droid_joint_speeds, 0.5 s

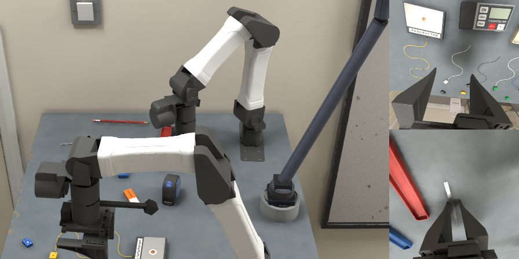R joints 31 -3 133 52 87 -57, 246 -220 13, -5 3 -100, -100 3 5, 22. L joints 1 22 74 81 89 0, 398 294 136, 5 -2 -100, 1 100 -2, 75. Camera 207 1265 1146, 1 -82 -58, -100 -3 2

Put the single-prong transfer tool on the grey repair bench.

[0.00, -0.12, -0.27, 0.32, 0.00, 0.00, 0.40, 0.00, 0.00, 0.00, 0.00, 0.00, 0.00, 0.00]
